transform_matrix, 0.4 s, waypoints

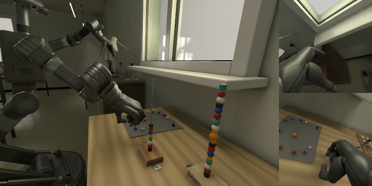R 268 -665 82, 14 20 -97, 81 -59 0, 15, tips 17 26 107, 17 68 108, 6 43 74, -10 40 65, -21 39 59. L 497 -86 362, 0 0 -100, -100 0 0, 96, tips 15 12 123, 21 -106 124, 4 -106 125, -13 -107 122, -28 -104 102. Camera -2 -1010 315, 65 72 -25, 74 -67 2
right matrix: 0.573 0.808 0.140 0.268 0.783 -0.589 0.197 -0.665 0.242 -0.003 -0.970 0.082; gripper: 0.015; thumb: 0.017 0.026 0.107; index: 0.017 0.068 0.108; middle: 0.006 0.043 0.074; ring: -0.010 0.040 0.065; little: -0.021 0.039 0.059
left matrix: 0.000 -1.000 -0.003 0.497 -1.000 0.000 0.002 -0.086 -0.002 0.003 -1.000 0.362; gripper: 0.096; thumb: 0.015 0.012 0.123; index: 0.021 -0.106 0.124; middle: 0.004 -0.106 0.125; ring: -0.013 -0.107 0.122; little: -0.028 -0.104 0.102

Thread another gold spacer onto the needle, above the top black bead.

right matrix: 0.583 0.808 0.084 0.407 0.798 -0.589 0.124 -0.610 0.150 -0.005 -0.989 0.060; gripper: 0.014; thumb: 0.018 0.026 0.106; index: 0.017 0.068 0.107; middle: 0.006 0.043 0.073; little: -0.021 0.039 0.058
left matrix: 0.000 -1.000 -0.001 0.497 -1.000 0.000 0.001 -0.086 -0.001 0.001 -1.000 0.362
